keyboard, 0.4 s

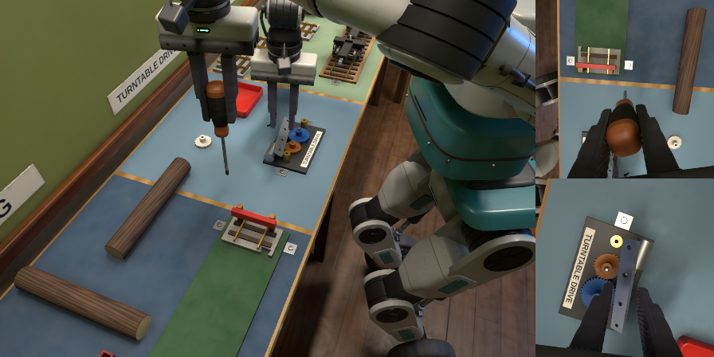R 24 583 717, -1 100 0, -98 -1 18, 30. L -84 401 518, 0 100 0, -99 0 16, 29. Base. Camera 1455, -1 73 68, 100 2 0

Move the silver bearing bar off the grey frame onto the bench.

R> f16 x3 L> x29
